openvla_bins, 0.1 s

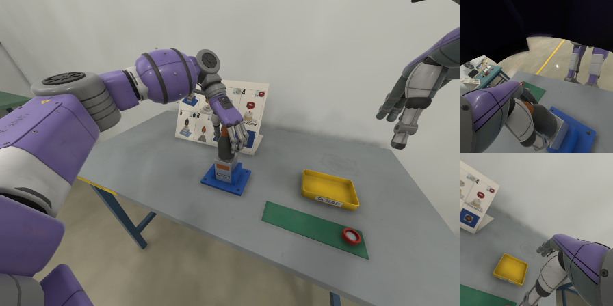R 275 -47 260, 0 81 59, 53 -50 68, 96, tips 15 -12 123, 21 106 124, 4 106 125, -13 107 122. L -12 -29 474, 1 80 60, -64 -45 62, 65, tips 15 -7 124, 21 -87 125, 4 -86 125, -12 -87 122. Base. Camera 1226, 0 -81 -59

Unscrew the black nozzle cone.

128 128 128 128 128 128 255 128 128 128 128 128 128 128 128 128 128 128 128 128 128 127 128 161 151 172 128 128 128 128 128 128 128 128 128 128 128 128 128 128 128
